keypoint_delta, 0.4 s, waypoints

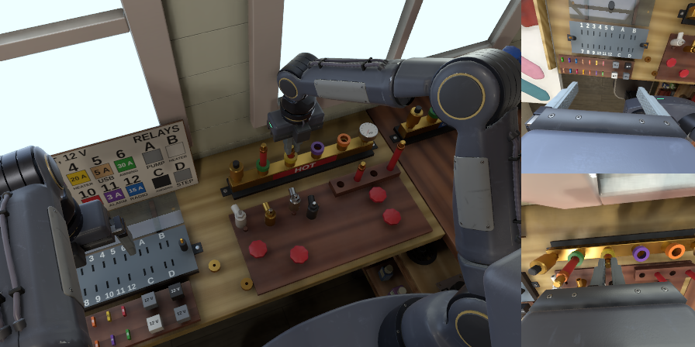R 79 783 559, 0 100 0, 94 0 35, 10. L -251 606 223, 0 100 0, 94 0 35, 110. Base. Camera 884, 1 85 53, 100 -1 0

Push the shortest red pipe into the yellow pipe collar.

R501508500510500501491500494 L500500502499500499499500499 B500500500
